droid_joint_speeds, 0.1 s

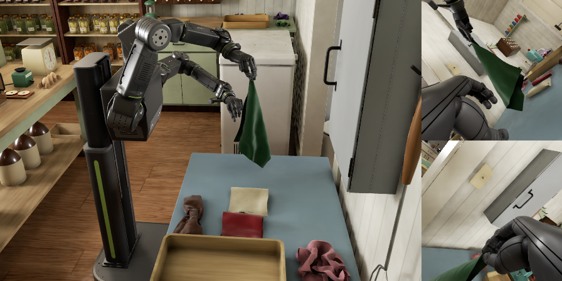R joints 161 -8 -135 91 108 -81 108, 512 -33 1167, 33 -29 -90, 67 -60 44, 0, tips 13 38 103, 19 45 105, 4 44 104, -8 36 47, -19 35 43. L joints 59 85 -81 118 3 30 67, 438 202 897, 31 -64 -71, -31 63 -71, 40, tips 12 -13 104, 20 -65 105, 5 -65 106, -9 -34 55, -18 -33 50. Torso joints 618. Base. Camera 561 -1469 1675, -13 87 -47, 99 13 -3

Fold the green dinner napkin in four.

[-0.01, -0.02, 0.00, 0.10, -0.01, 0.03, 0.12, 1.00, 0.000, 0.000, 0.000, 0.000, 0.000, 0.000, 0.000, 0.000, 0.000, 0.000, 0.000, 0.000, 0.000, 0.000, 0.000, 0.00, 0.00, 0.00, 0.00, 0.00, 0.00, 0.00, 0.50, 0.000, 0.000, 0.000, 0.000, 0.000, 0.000, 0.000, 0.000, 0.000, 0.000, 0.000, 0.000, 0.000, 0.000, 0.000, 0.000, 0.000, 0.000, 0.00]
